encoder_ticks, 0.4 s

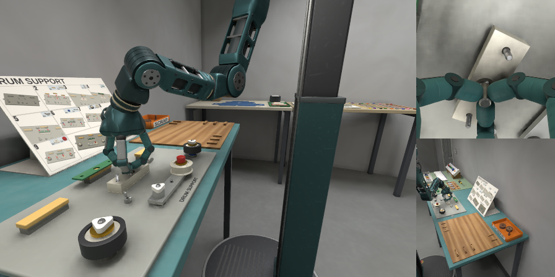R joints -66 19 85 -35 -85 -118, 312 374 29, -1 1 -100, -100 -2 1, 6, tips 0 -12 136, 10 6 136, -10 6 136. Torso joints 774. Base. Camera -16 720 234, 33 -90 -28, -94 -34 -1
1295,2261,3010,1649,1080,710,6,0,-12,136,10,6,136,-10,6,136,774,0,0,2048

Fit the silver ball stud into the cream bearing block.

1296,2261,3009,1649,1083,712,5,0,-13,136,10,6,136,-10,6,136,774,0,0,2048
